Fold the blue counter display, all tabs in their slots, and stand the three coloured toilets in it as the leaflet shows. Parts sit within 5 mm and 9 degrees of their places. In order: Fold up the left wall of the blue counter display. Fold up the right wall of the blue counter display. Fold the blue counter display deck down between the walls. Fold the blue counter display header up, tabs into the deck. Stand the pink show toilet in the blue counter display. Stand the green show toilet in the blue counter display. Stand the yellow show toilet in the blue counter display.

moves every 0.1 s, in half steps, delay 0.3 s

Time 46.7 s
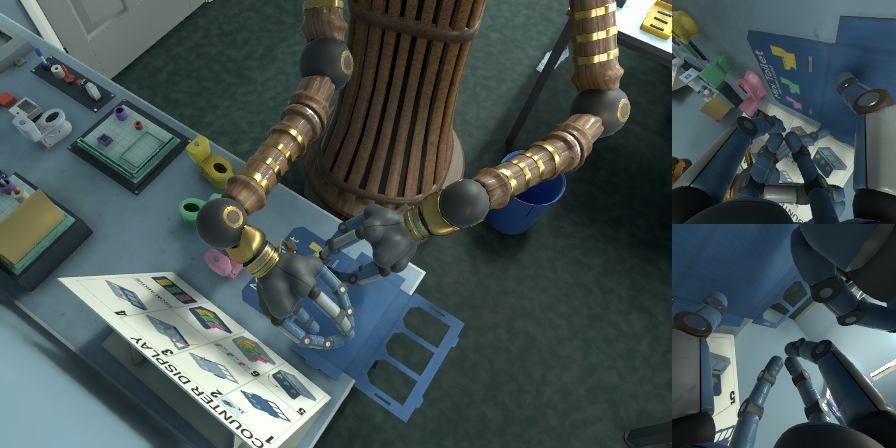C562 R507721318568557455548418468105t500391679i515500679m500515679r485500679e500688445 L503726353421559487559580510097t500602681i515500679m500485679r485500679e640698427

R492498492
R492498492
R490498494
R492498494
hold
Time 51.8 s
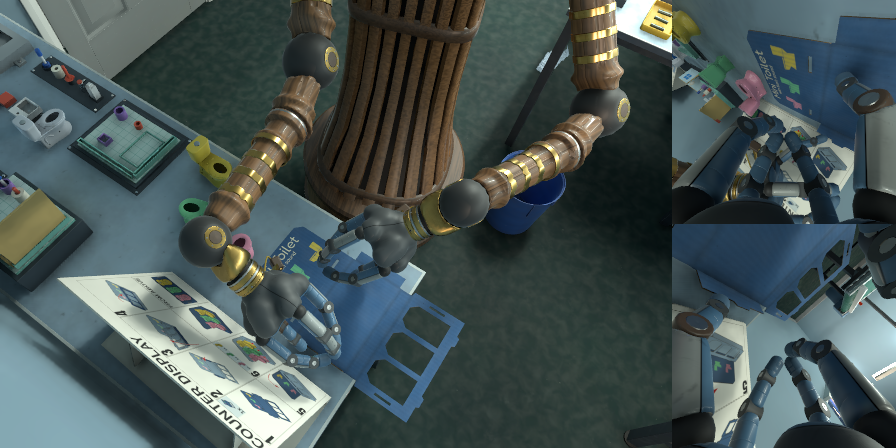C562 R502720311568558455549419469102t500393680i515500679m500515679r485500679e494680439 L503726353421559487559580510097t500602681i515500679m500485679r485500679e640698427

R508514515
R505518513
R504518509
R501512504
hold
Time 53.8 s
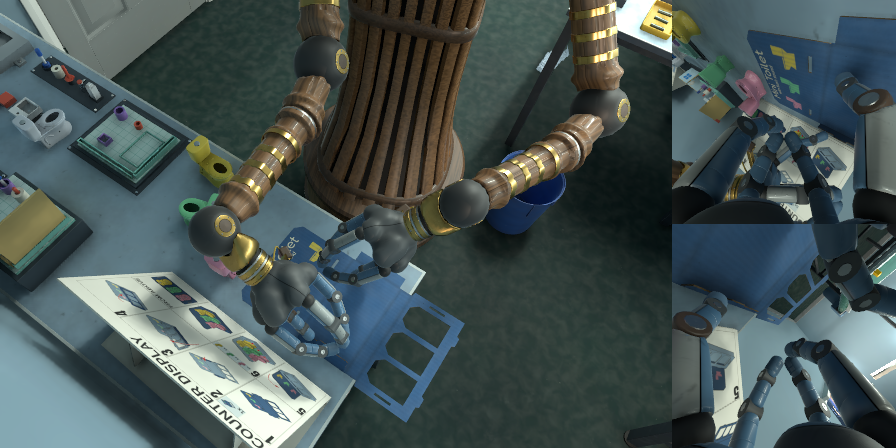C562 R505717314568558455548418468105t500391679i515500679m500515679r485500679e498683442 L503726353421559487559580510097t500602681i515500679m500485679r485500679e640698427

hold
R496498501
hold
hold
R530502495 L497486505497502505500
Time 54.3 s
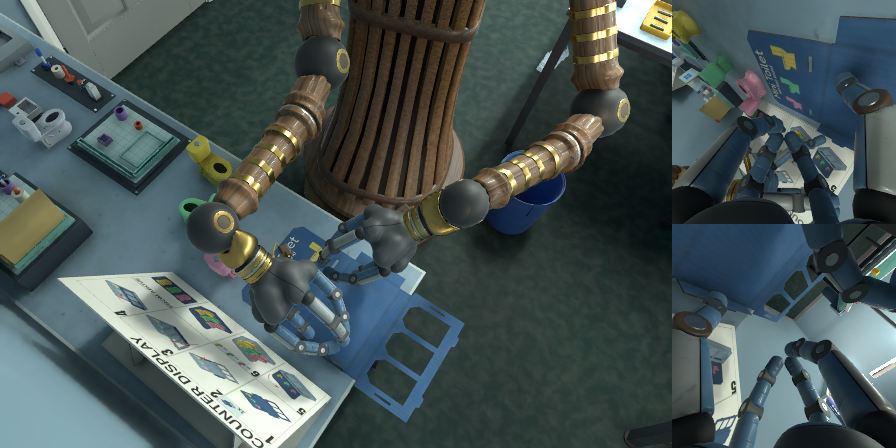C562 R505716314569557455548418468105t500391679i515500679m500515679r485500679e498683442 L503726353421559487559580510097t500602681i515500679m500485679r485500679e640698427

R558504486 L504466507497506505500e511490493
R572502484 L529466516499516506500
R567504488 L553480524499526504500
R546520495 L565492530499532502500
R525534500 L570498532500536500500
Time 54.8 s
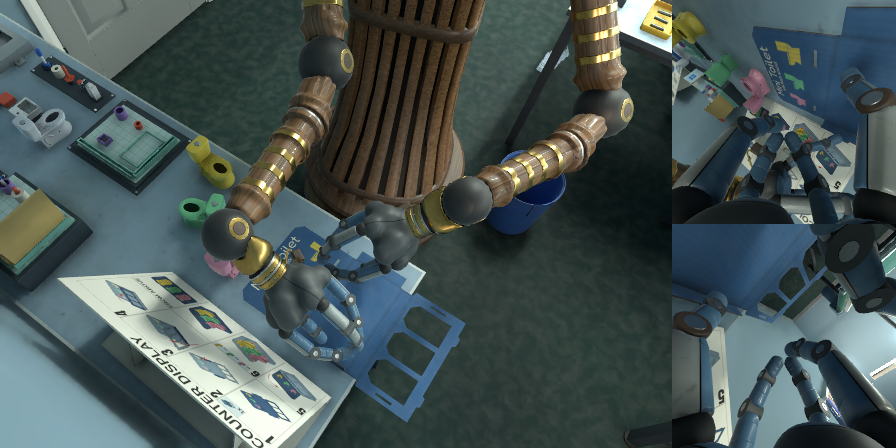C562 R515717311569557455548418468105t500390679i515500679m500515679r485500679e502682441 L505721354419558491558581506104t500609679i515500679m500485679r486500679e643696426

R507542504 L574500533502538500500
R499538504 L569500531502536500500e527478491
R497522505 L544498520500524500500e516482488
hold
R502514501
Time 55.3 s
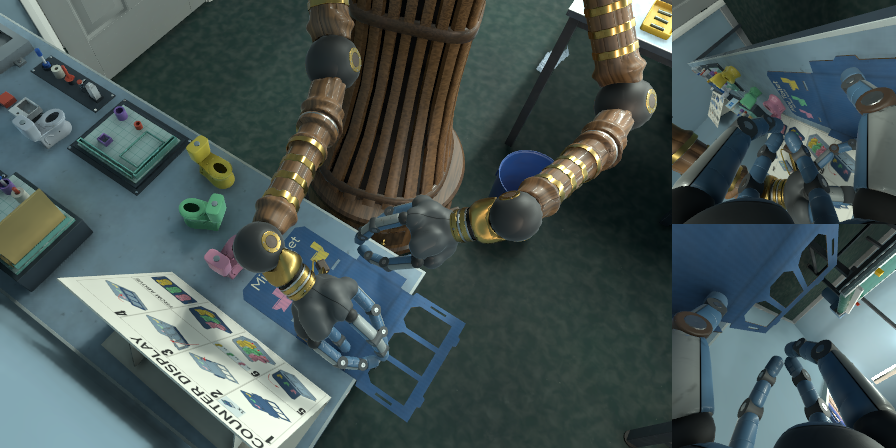C562 R522725310568558455548419468098t500397681i515500679m500515679r485500679e504683442 L526720364420557517556582487104t500610679i515500679m500486679r486500679e652692428

hold
hold
hold
L500500500
hold
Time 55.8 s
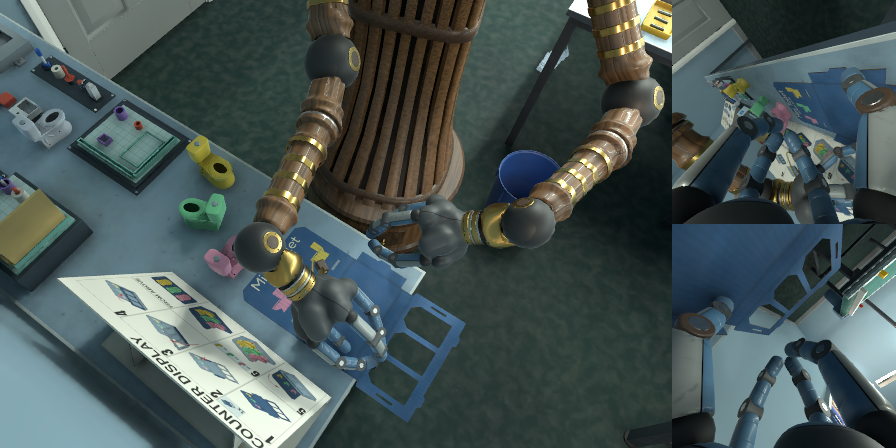C562 R522726310567560456549420467097t500399681i515500679m500515679r485500679e504683442 L527720364420557519555582486104t500610679i515500679m500485679r486500679e653691427

L500500500
hold
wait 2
L500508502
L501518504
L503520503
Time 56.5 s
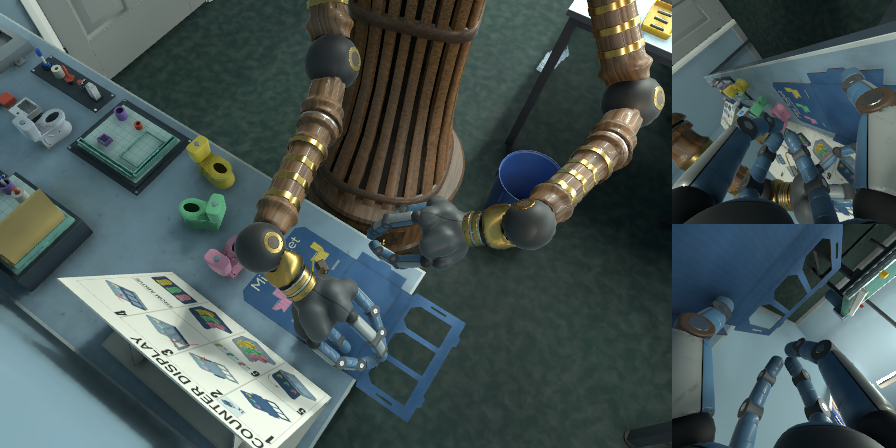C562 R522726310567560456550420467097t500398681i515500679m500515679r485500679e504683442 L527720364420557519555582486104t500610679i515500679m500485679r486500679e653691427

L503518503
L500512502
hold
L495502497
L492500494
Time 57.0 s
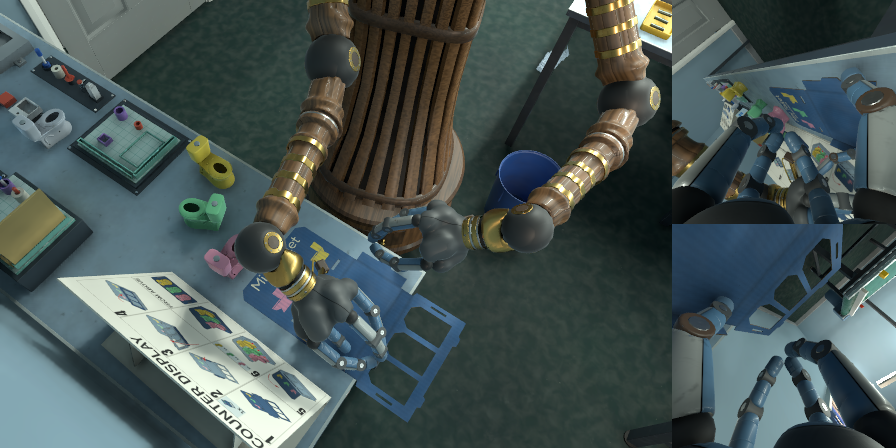C562 R522726310567560456550420467097t500398681i515500679m500515679r485500679e504683442 L528725364420558519556582486103t500608680i515500679m500485679r486500679e653693429

L490500492
L490500492
L492500492
L492500494
L492500494
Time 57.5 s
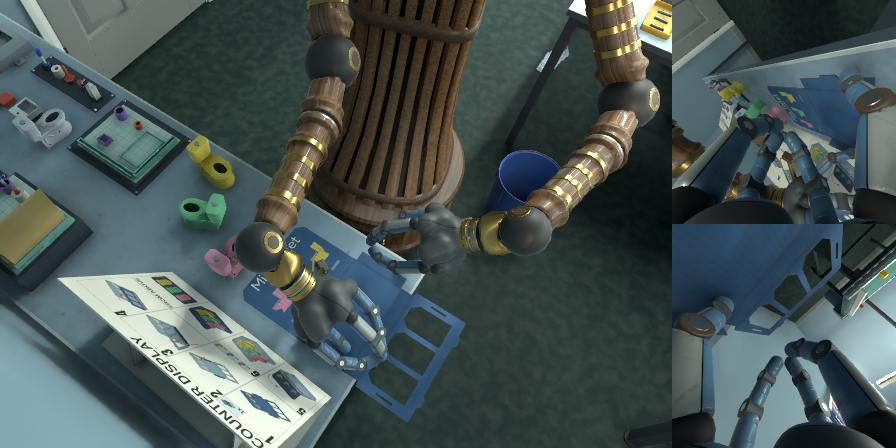C562 R522726310567560456550420467097t500398681i515500679m500515679r485500679e504683442 L526725362421558520556582486103t500608679i515500679m500485679r486500679e651692427

L495500495499500502500
hold
L498496499
hold
L498496499
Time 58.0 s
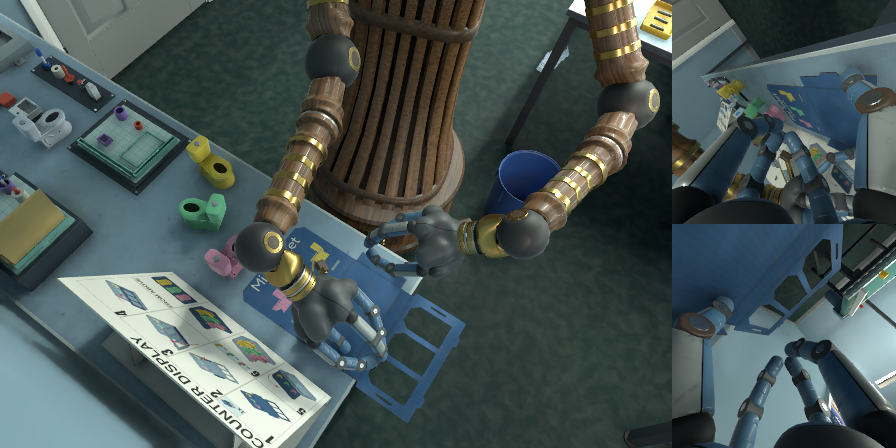C562 R522726310567560456550420467097t500399681i515500679m500515679r485500679e504683442 L526725362421558520557581488105t500610679i515500679m500485679r486500679e650692425

L498494499
L498492499
L498492499
L498492499
L496490499
L495490497
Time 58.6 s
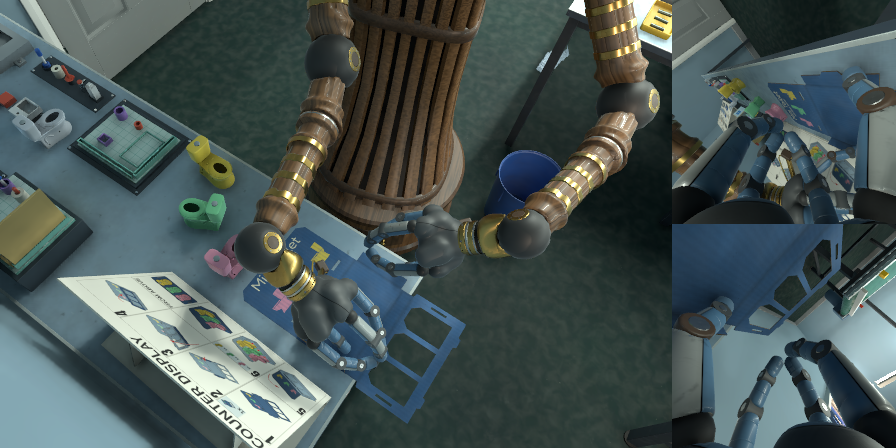C562 R522726310567559456550420467097t500399681i515500679m500515679r485500679e504683442 L526724361421558520556582488106t500611678i515500679m500485679r486500679e650692425

hold
L497494497e500492492
L497492497
L497492497
L496494499
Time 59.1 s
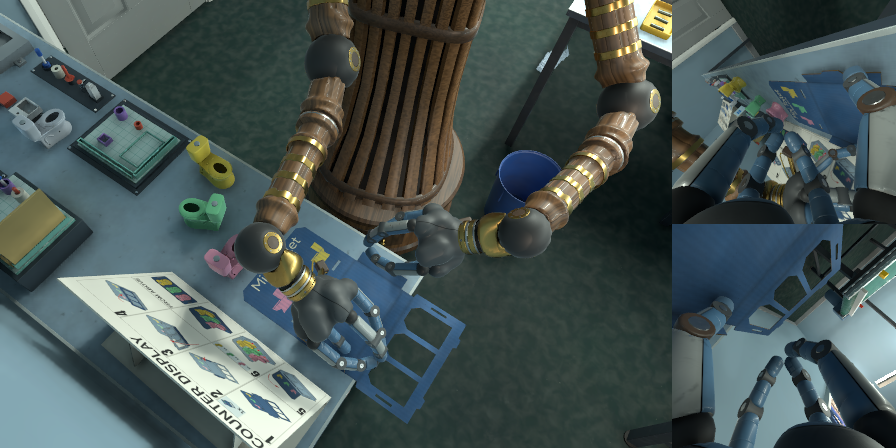C562 R522726310567559456550420467097t500399681i515500679m500515679r485500679e504683442 L525722361421558520556582488106t500611678i515500679m500485679r486500679e651691424

L496494499
L496494499
L496496499
L495496497
L495496497
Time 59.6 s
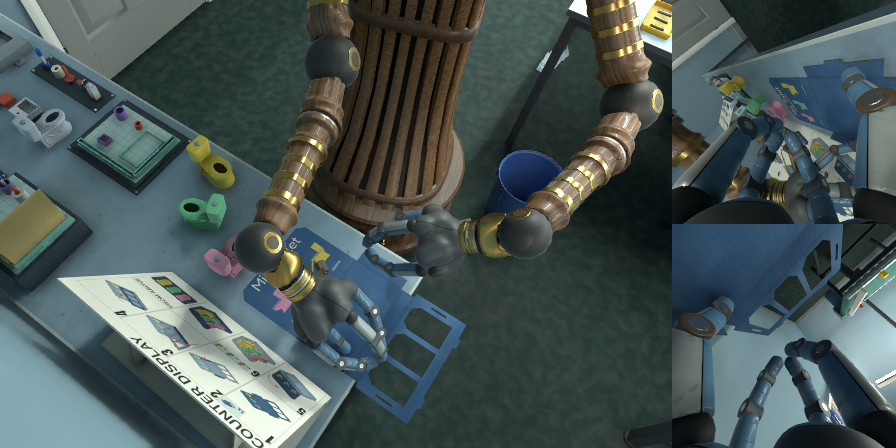C562 R522726310567559456550420467096t500399682i515500679m500515679r485500679e504683442 L525721360420557520556582487105t500610679i515500679m500485679r486500679e650690423

hold
hold
hold
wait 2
L499498502
hold
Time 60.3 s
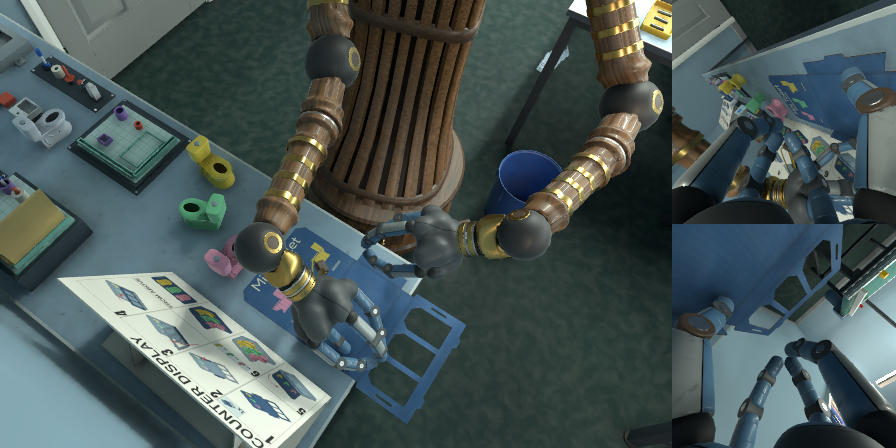C562 R522726310567559456550420467096t500399682i515500679m500515679r485500679e504683442 L524720359420557519556582486105t500610679i515500679m500485679r486500679e650689423

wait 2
L510500516
L521504528
L520512524
L512518514
L501520506500502500500
L499518502
L499510502
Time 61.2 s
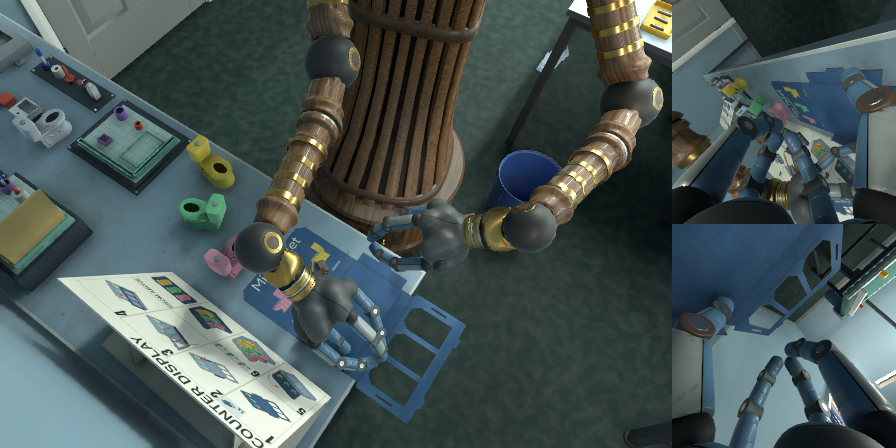C562 R522726310567559455550420467096t500399682i515500679m500515679r485500679e504683442 L528722364420557519556582486105t500610679i515500679m500485679r486500679e653693428

hold
L495502497
L492502494
L492502492e494490485
L492500492
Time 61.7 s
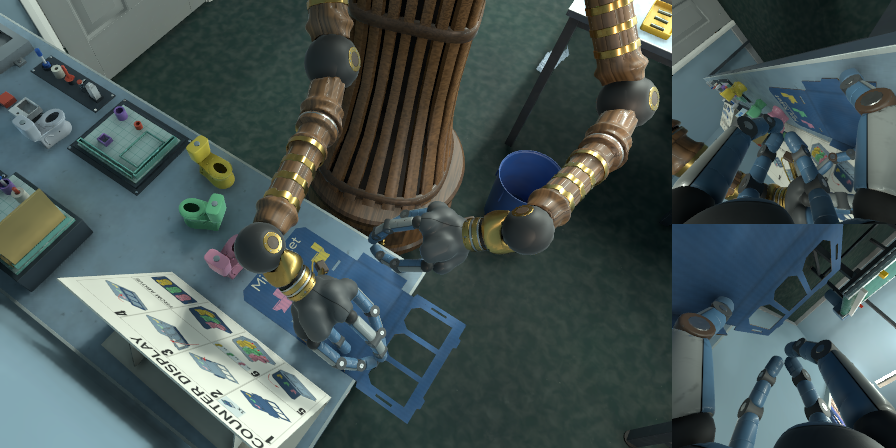C562 R522726310567559455550420467096t500399682i515500679m500515679r485500679e504683442 L528725363421557520556582486103t500608680i515500679m500485679r486500679e652693428

L490500492
L490500492
hold
L497502495
hold
